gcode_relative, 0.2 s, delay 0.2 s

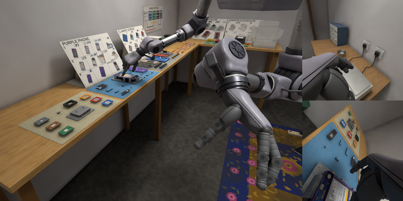R 402 -503 65, 31 -38 -87, 85 53 7, 58, tips 15 -5 125, 25 93 127, 5 44 74, -11 40 66, -27 37 59. L 385 429 205, 60 28 -75, 47 -88 5, 96, tips 15 12 123, 26 -105 124, 5 -106 125, -16 -106 122, -40 -102 103. Base. Camera 586 612 457, -26 -84 -48, -95 30 -1

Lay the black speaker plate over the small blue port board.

T1 G91 G1 X4.9 Y18.2 Z-1.1 A2.9 B1.3 C-8.9 S37.4
T1 M100 (thumb) 0.1 6.8 -9.1
T1 M100 (index) -1.2 -7.0 -8.4
